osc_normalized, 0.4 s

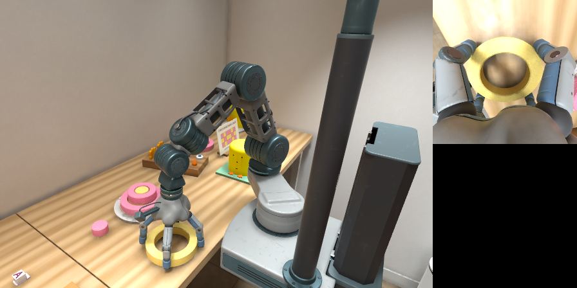R 297 220 29, 2 4 -100, 54 -84 -2, 147, tips 0 -81 158, 83 0 158, 0 84 158, -84 0 158. Base. Camera -122 658 609, 48 -77 -41, -84 -54 3

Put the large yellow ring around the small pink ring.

[0.186, -0.079, 0.298, 0.002, 0.000, -0.172, -0.64, 0.000, 0.000, 0.000, 0.000, 0.000, 0.000, 0.000, 0.000, 0.000, 0.000, 0.000, 0.000, 0.000, 0.000, 0.000]
